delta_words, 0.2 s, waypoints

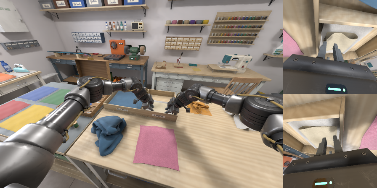R 196 524 527, -35 87 35, -22 29 -93, 22. L 88 524 555, 47 87 16, 22 -29 93, 22. Base. Camera 1451, 0 57 82, 100 0 0

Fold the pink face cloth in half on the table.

R up 18 near 4 tipnear 1 open 3 L left 3 up 17 near 4 tipnear 1 open 3 B500500500
